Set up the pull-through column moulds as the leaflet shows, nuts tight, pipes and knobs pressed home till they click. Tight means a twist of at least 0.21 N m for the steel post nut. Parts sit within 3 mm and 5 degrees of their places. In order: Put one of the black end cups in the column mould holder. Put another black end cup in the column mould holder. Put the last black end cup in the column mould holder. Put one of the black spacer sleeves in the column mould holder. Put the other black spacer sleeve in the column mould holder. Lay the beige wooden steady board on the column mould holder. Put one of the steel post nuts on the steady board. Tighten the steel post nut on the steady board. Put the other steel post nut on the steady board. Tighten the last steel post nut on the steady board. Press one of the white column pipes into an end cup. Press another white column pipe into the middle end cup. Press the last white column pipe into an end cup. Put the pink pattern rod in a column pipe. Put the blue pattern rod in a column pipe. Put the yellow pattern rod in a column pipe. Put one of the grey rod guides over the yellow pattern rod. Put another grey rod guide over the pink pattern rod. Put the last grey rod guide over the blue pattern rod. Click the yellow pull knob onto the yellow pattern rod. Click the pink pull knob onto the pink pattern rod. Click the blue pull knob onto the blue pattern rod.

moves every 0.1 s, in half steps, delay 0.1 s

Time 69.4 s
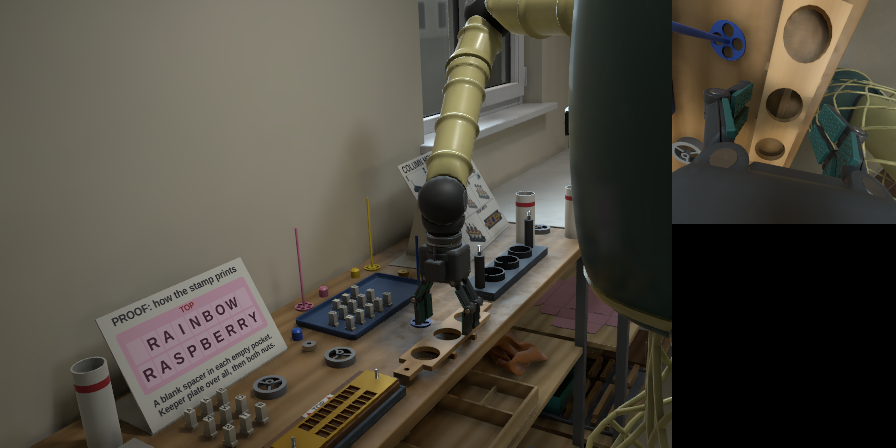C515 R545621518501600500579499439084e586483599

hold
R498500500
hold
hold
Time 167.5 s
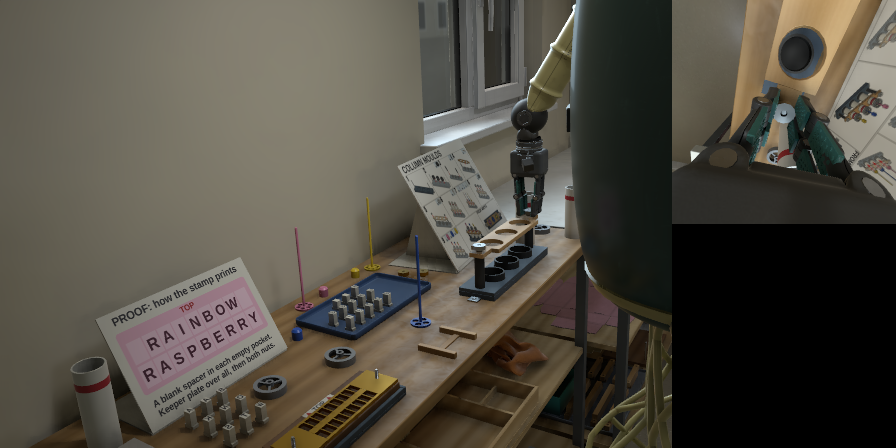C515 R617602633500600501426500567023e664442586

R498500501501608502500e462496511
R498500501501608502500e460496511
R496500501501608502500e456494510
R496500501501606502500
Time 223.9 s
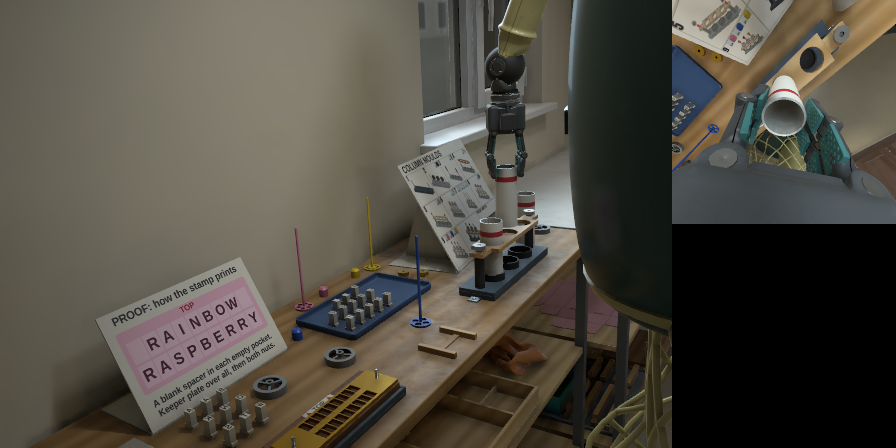C515 R595571604500600499599500488047e632403569

R501510496
R500506498
R498502500
hold
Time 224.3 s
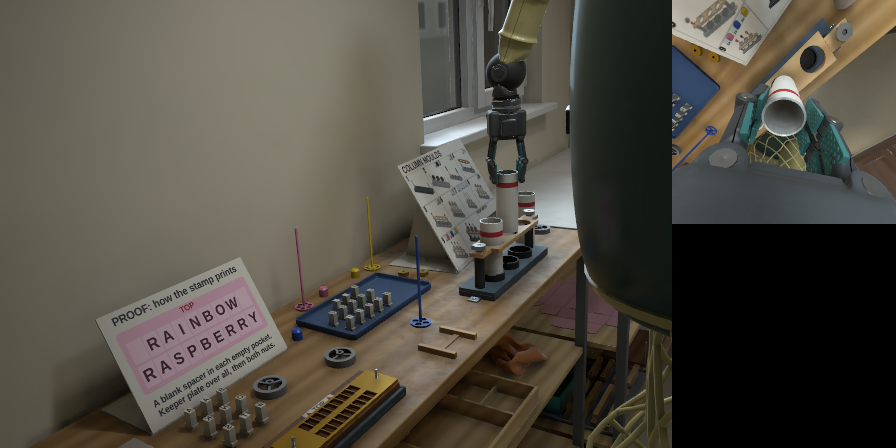C515 R596573604500600499599500488047e630405571

hold
hold
hold
hold
R499498498
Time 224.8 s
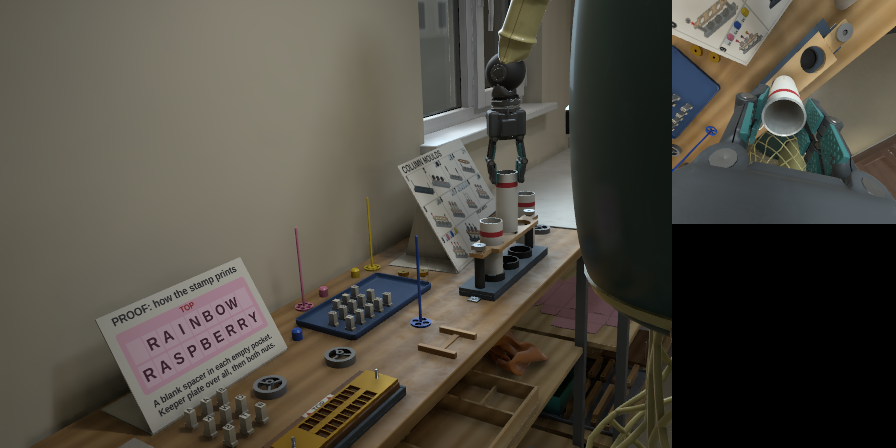C515 R595573604500600499599500488047e630405571

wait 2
R499498498
hold
R500500498
R500508498
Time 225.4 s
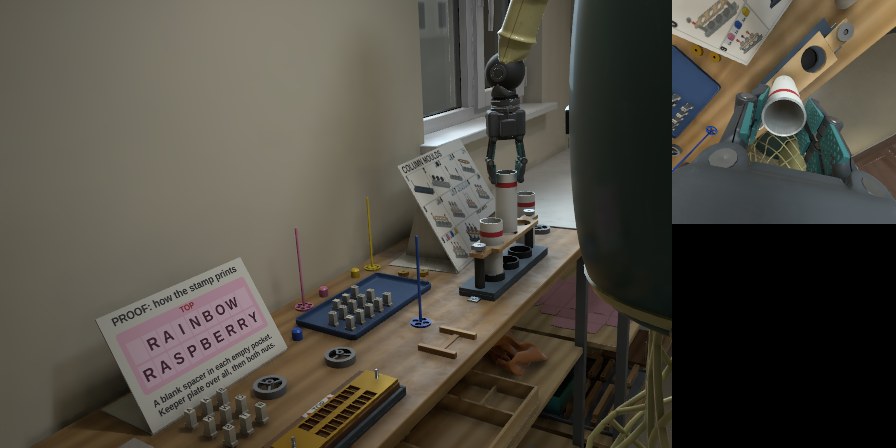C515 R595573604500600499599500488047e630405571

R499518498
R499534498e472522520
R500554498e462534529
R502574500
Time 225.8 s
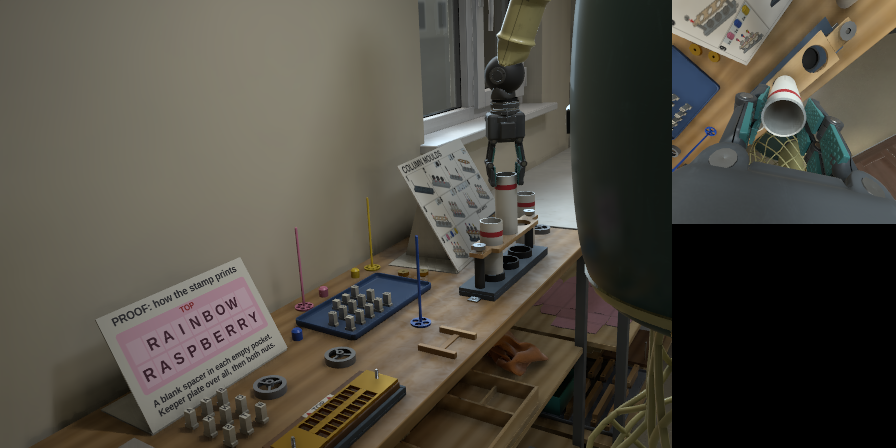C515 R594575603500600500599500488047e628406572

R503582505
R505574505
R504554501
R502550499
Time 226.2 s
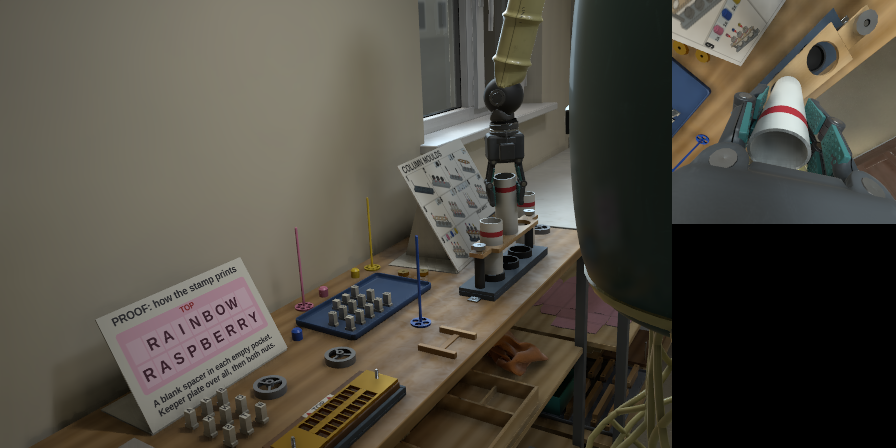C515 R595587603501600499599499488049e620414578

R500554498
R499504506500500500500
hold
hold
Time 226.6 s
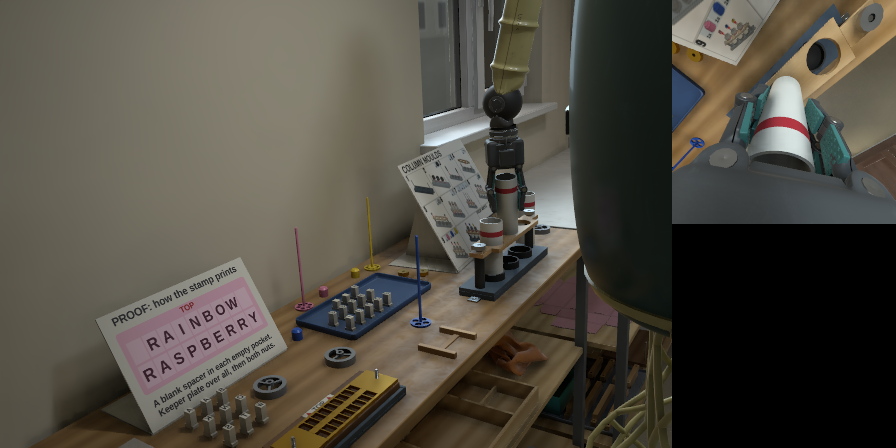C515 R595589603504600499599496487047e616416579

R498502500
hold
hold
R498496500
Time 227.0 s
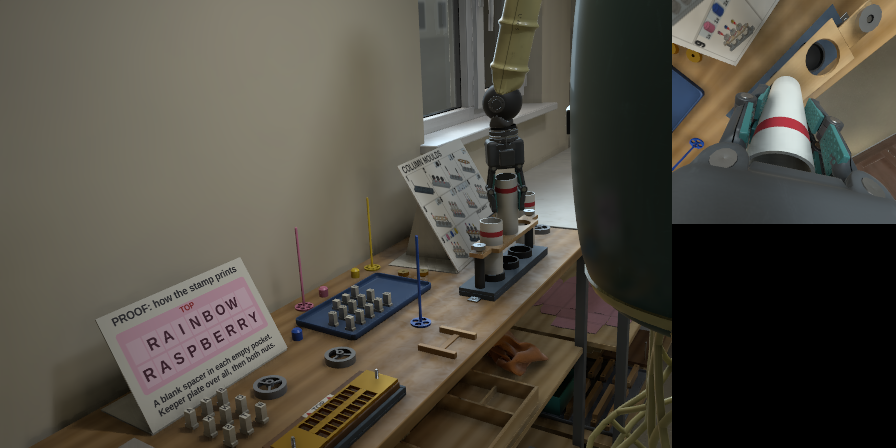C515 R595589603504600499599496487047e616416579

R500488502
R504482507
R511480513
R515486516
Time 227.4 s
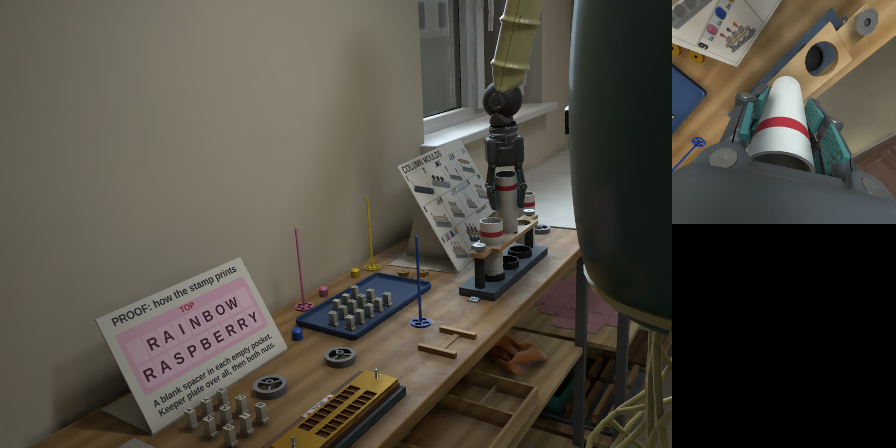C515 R595587604503600499599497487047e619414579

R516492518
R511496513
R503498505
hold
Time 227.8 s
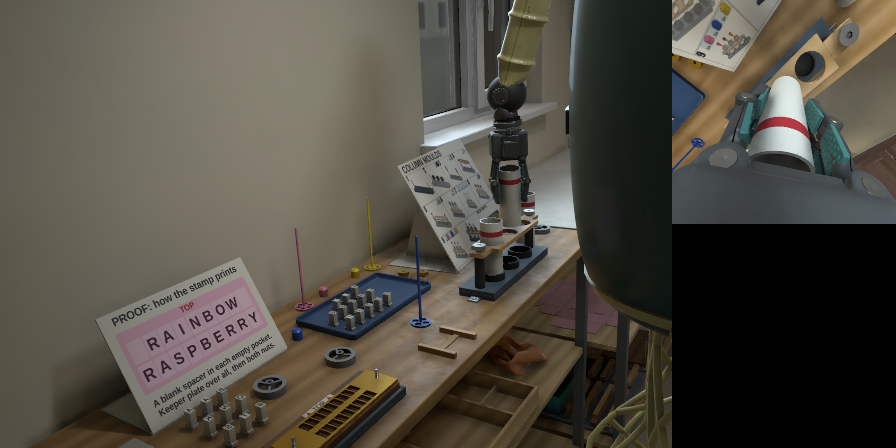C515 R598585607502600499599498488047e626414578

hold
hold
hold
hold
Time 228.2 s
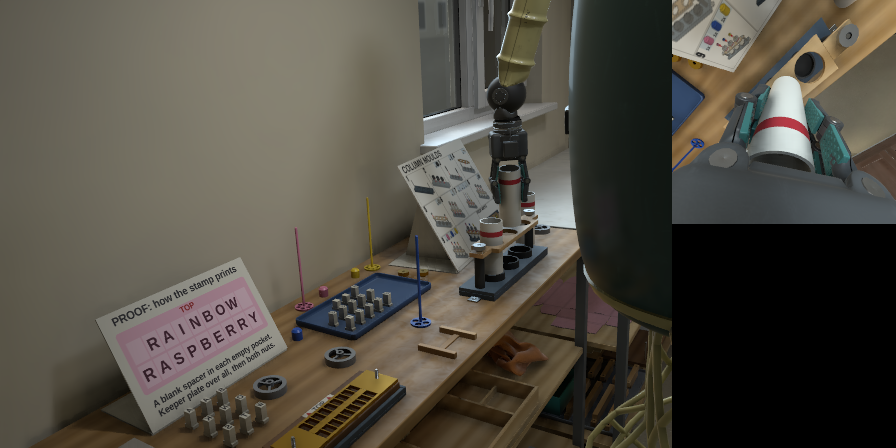C515 R598585608503600499599497487047e625414578

R502498500
hold
hold
hold
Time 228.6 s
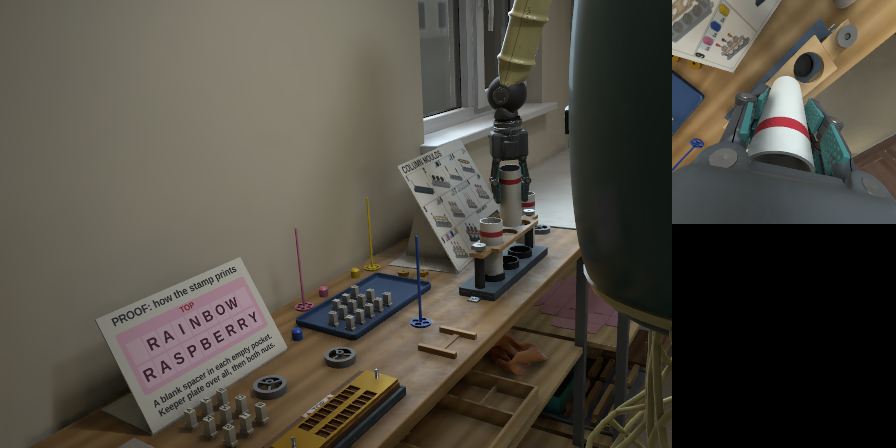C515 R599585608503600499599497487047e626414578

R506502508493500502500e541516508
R511506515488500505500e582534517
R514508518486500507500
R513508516486500505500
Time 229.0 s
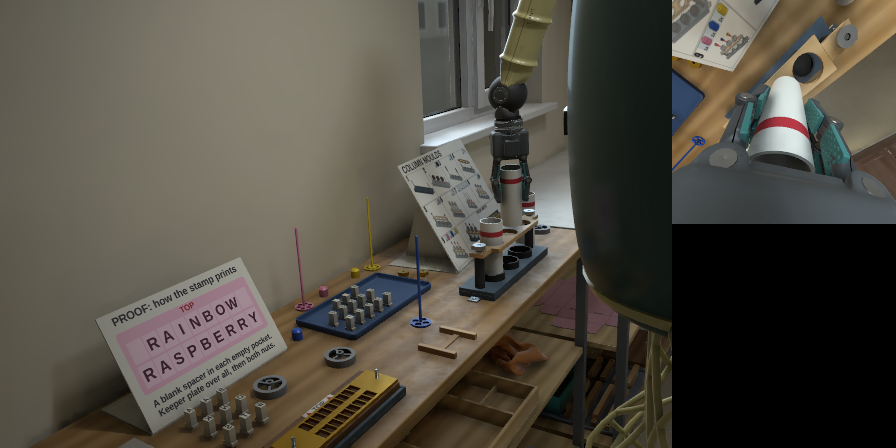C515 R599586609501600495599499487047e634418580

R504508507
R499506498498500500500
R496502493
R496500491502500500518
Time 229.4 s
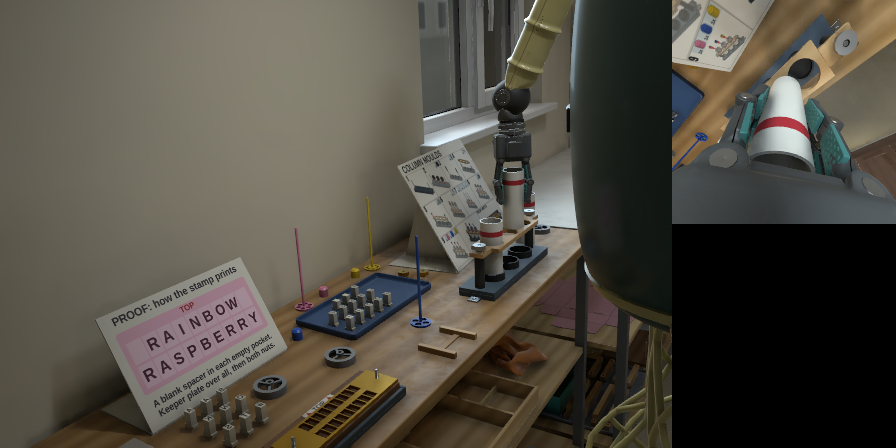C515 R601588613498599488599500488047e644423582

hold
hold
hold
R499496496
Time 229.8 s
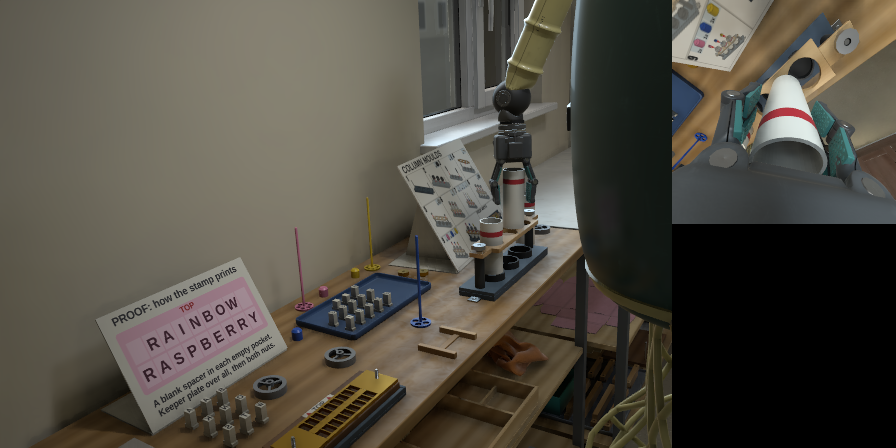C515 R601589612498599488599500488065e643422582

R500482498504500499500
R500468500507500498500
R500458500511500499500
R500456500513502499500e486464476
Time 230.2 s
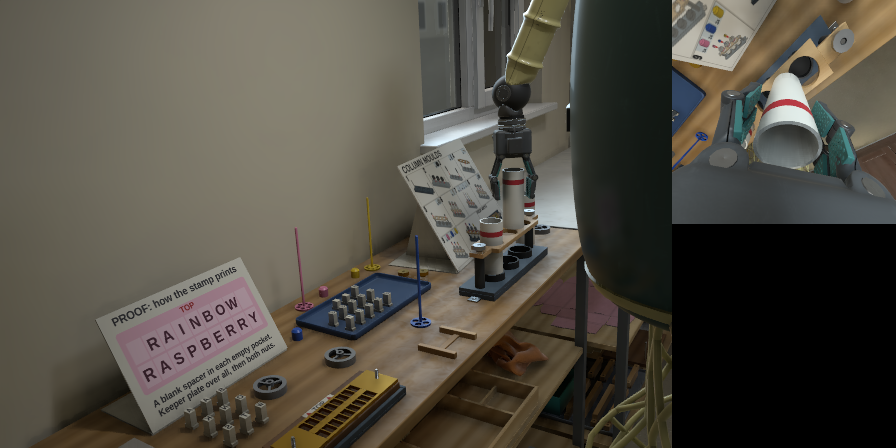C515 R601586612499600491599500488065e641418579

R500460500511502499500e485468478
R500468502507500498500e494478484
R501484502e503494495
hold
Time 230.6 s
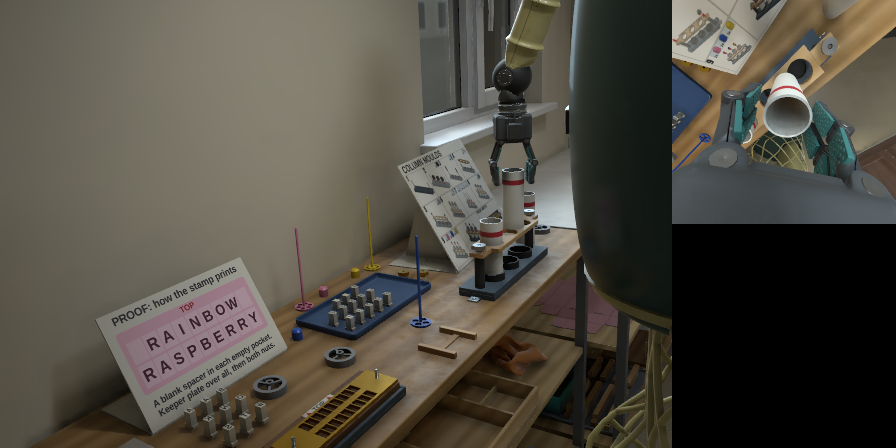C515 R601576611500600499599500487065e637409573

R504506507500500502500
hold
hold
hold
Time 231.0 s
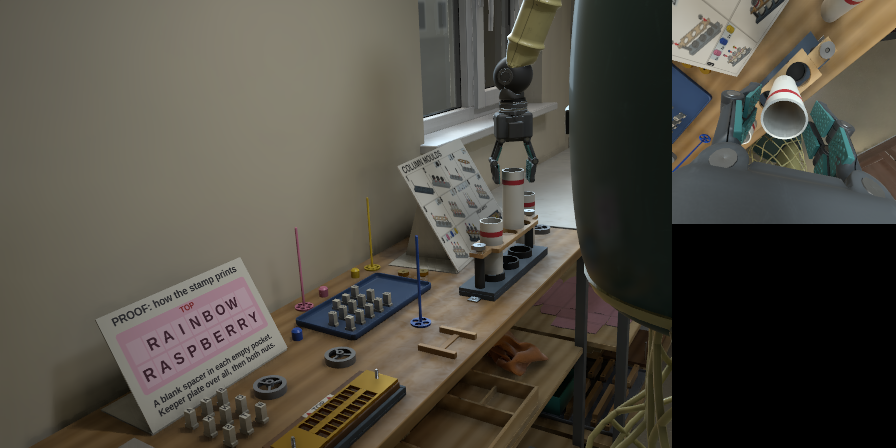C515 R602576613499600499599501487065e638409573

hold
hold
hold
R498496491
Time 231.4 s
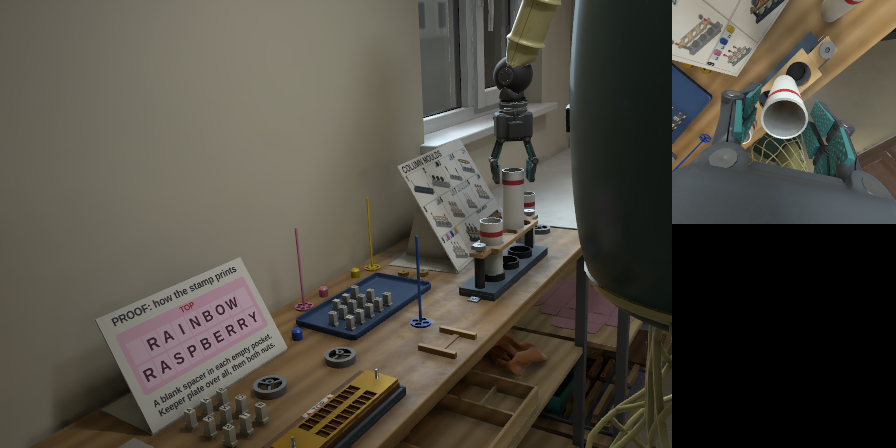C515 R601575612500600499599500487065e636408572

R496496491
hold
hold
hold
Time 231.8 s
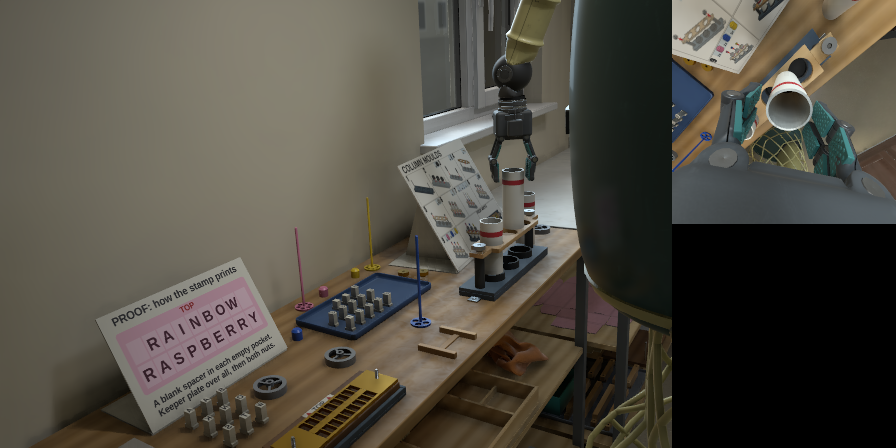C515 R600574610500600500599500487065e637408572

hold
R502502507
R501498504
hold
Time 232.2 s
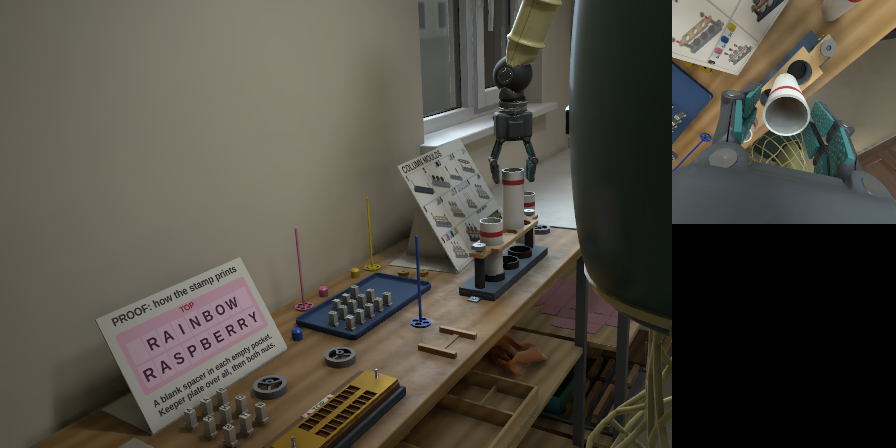C515 R601575612499600499599500487065e638409573

hold
R497496495500500498471
hold
hold
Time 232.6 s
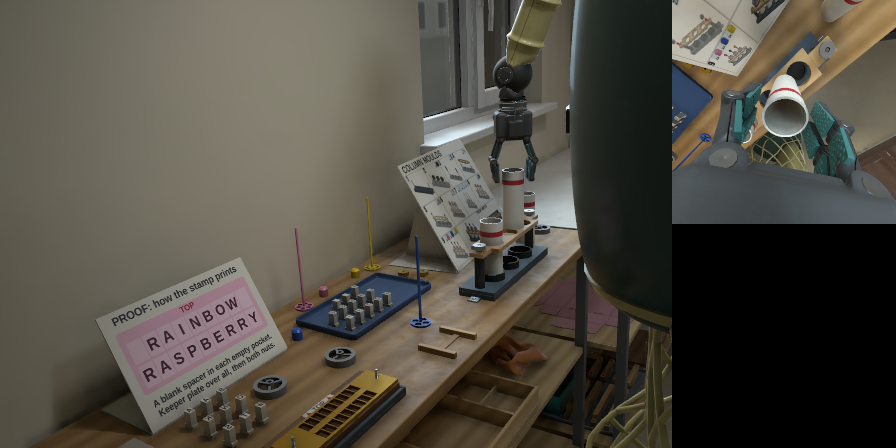C515 R601575612500600499599500487065e637408573

R500500498
hold
hold
R501498502
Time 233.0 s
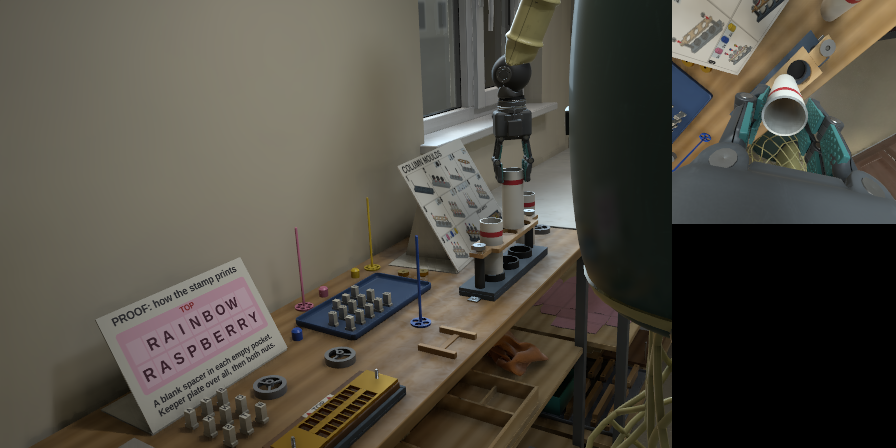C515 R601574612500600499599500487048e638409573

R500488498
R494482490
R485484478
R479490470
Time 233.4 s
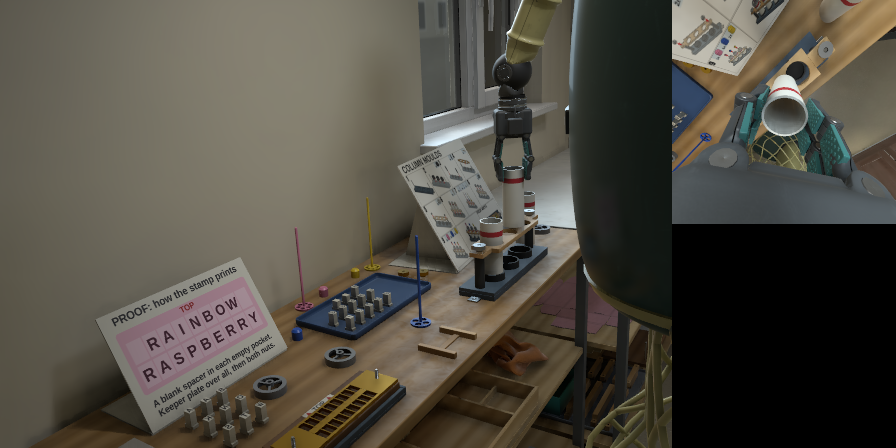C515 R601573612500600499599500487048e638408572

R477494469e474490496
R479494470e476490496
R484494475e483492496
R488496481500500502500
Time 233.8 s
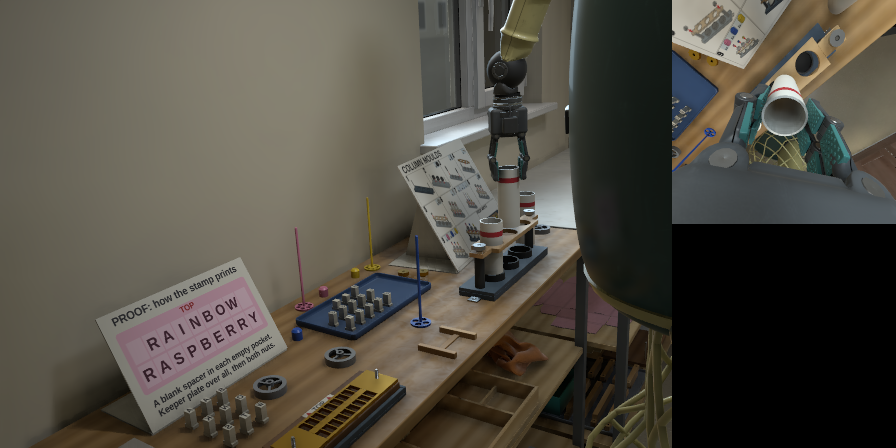C515 R597572606501600500599499487048e632404570

R491500487
R494500492
hold
hold
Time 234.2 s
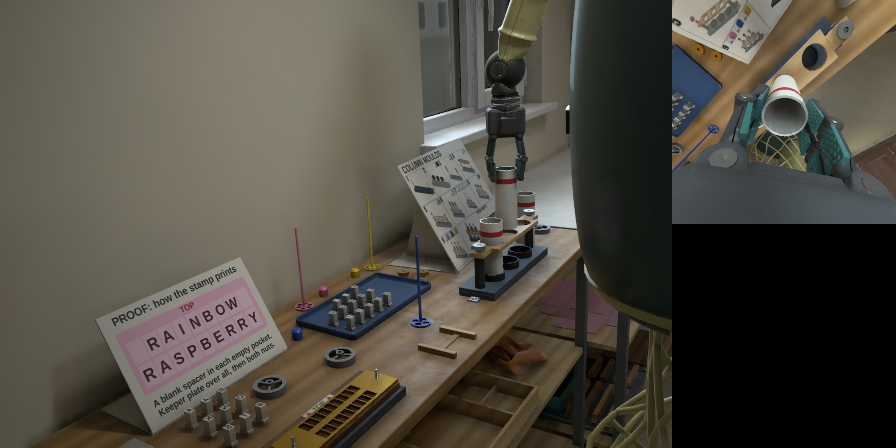C515 R595572603500600499599500487048e631404569

hold
hold
hold
hold
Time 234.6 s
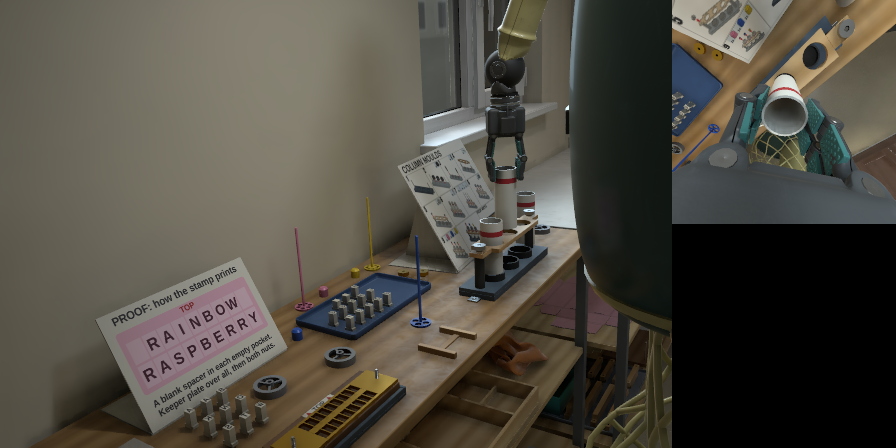C515 R594571602500600499599500487048e631404569

hold
hold
hold
hold
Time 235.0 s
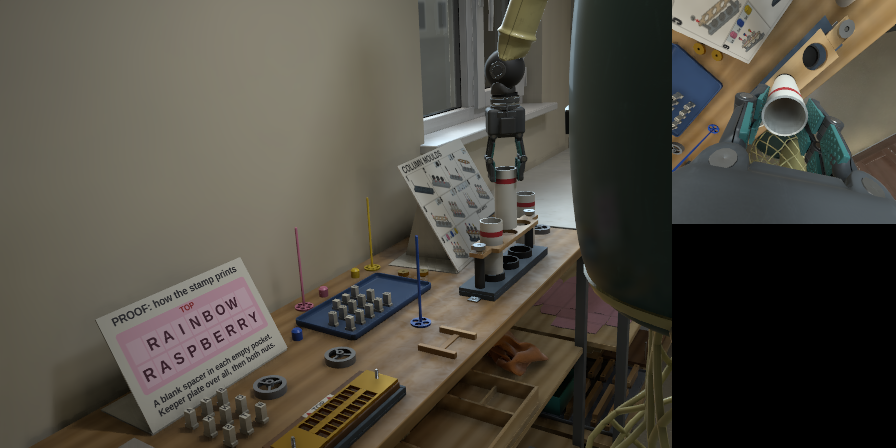C515 R594571603500600499599500487048e631404569

R500500500
R503502503
R503502505
hold
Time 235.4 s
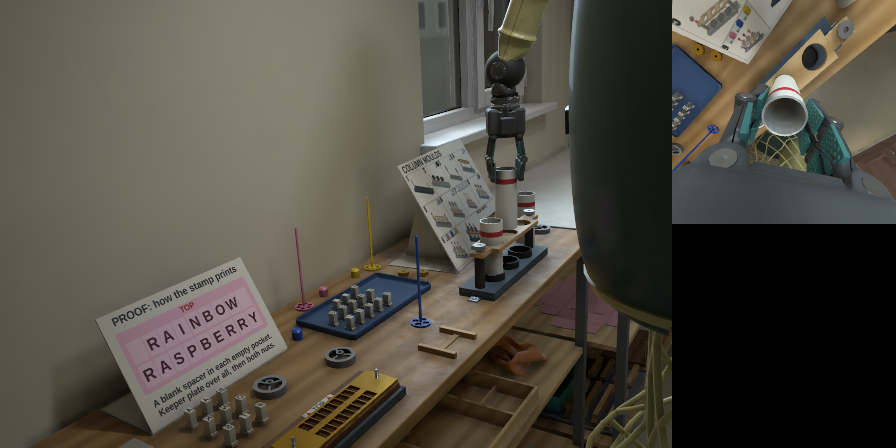C515 R595572603500600499599500487048e631404570

hold
hold
R499506496
R500514494502500500500
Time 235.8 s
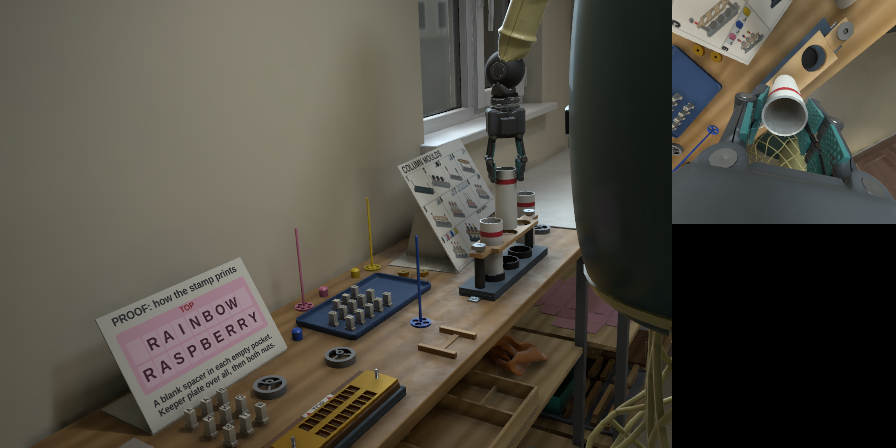C515 R595572604500600499599500487048e631404570

R499520496
R498522500
R500534500
R502554499500500502500e471538532
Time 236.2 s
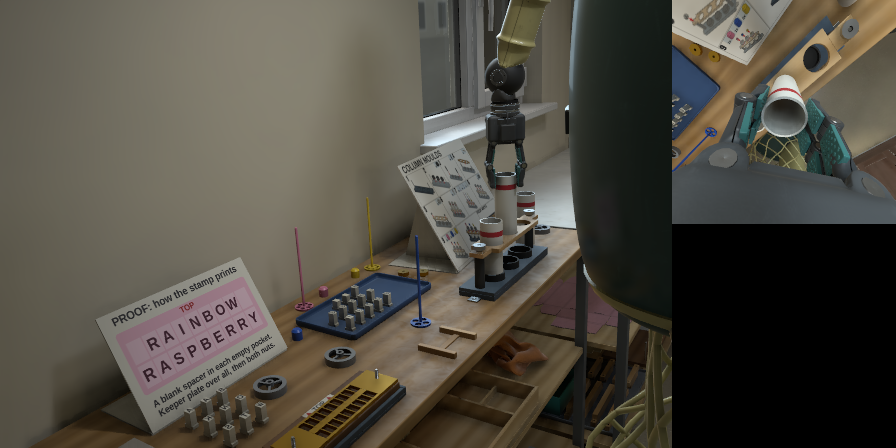C515 R594575603500600500599500487048e628406572

R503570503e462546538
R503580505
R502574507
R501504504500500500500
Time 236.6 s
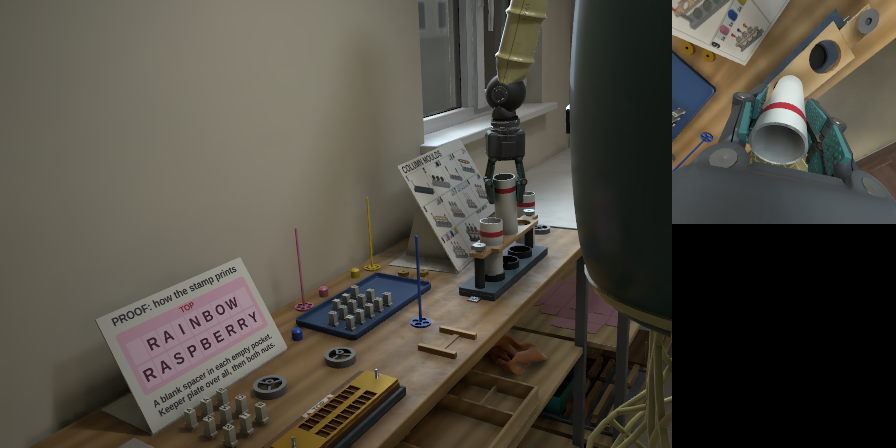C515 R594584602499600500599501487050e623413577

hold
hold
hold
hold
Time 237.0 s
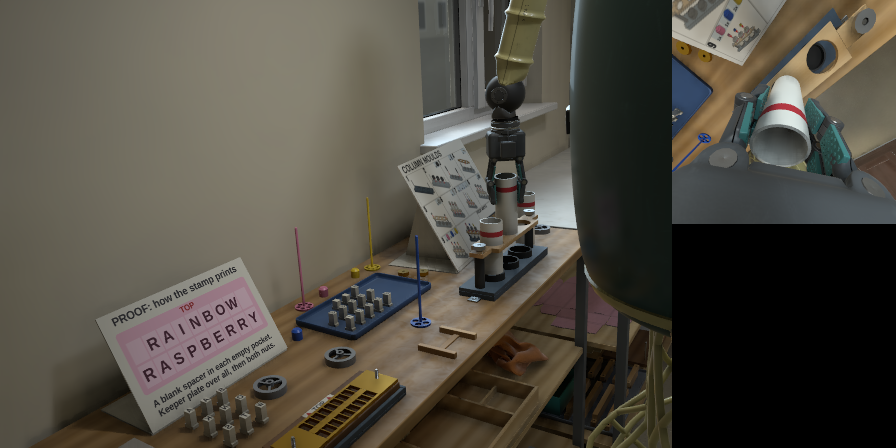C515 R595585603500600500599500487048e622412577

R496500501
R498498500
R498496500
R498490500
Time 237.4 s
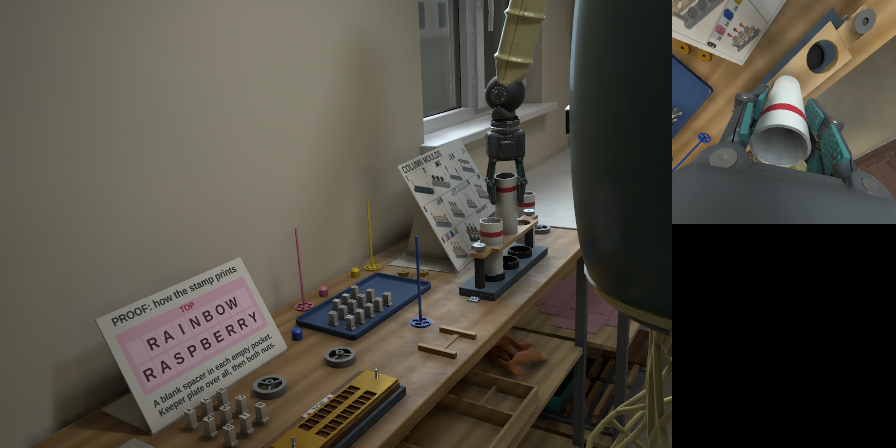C515 R595585603500600500599500487048e622412577

R498482501
R506476510497500503500
R514474518493500504500
R519480523490500506500
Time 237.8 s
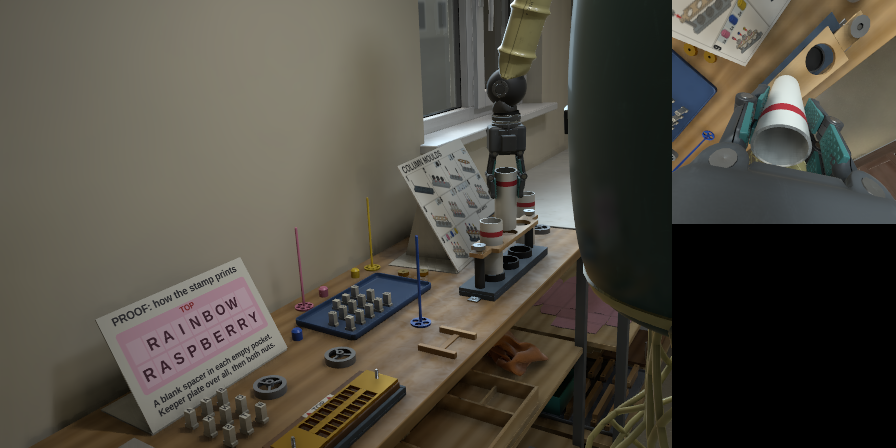C515 R595581604498600498599502487047e628411576

R519488523491500504500e573518504
R509494515e532510502
R499496504e506502500
Re498500500
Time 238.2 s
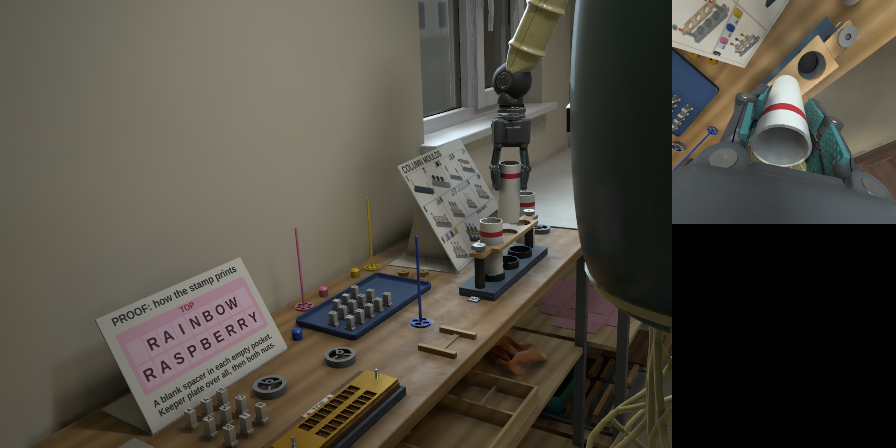C515 R598579609495600493599504487047e644414576

hold
hold
hold
R497498495
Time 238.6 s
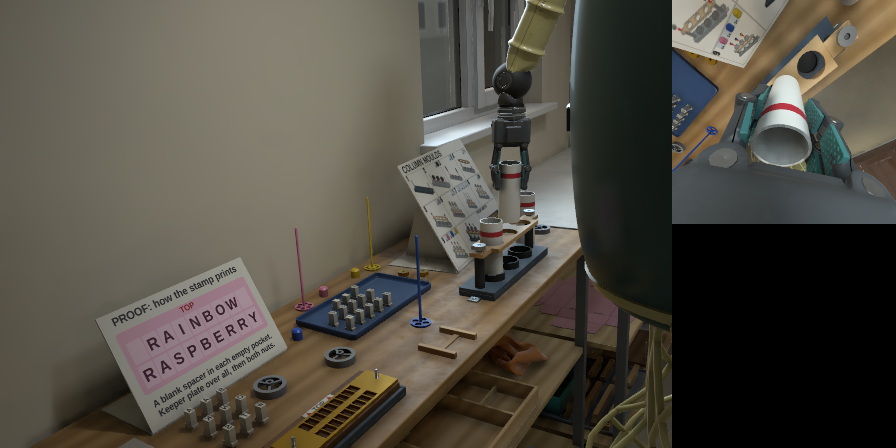C515 R598578609495600493599504487047e643413576

R498498493
hold
hold
hold
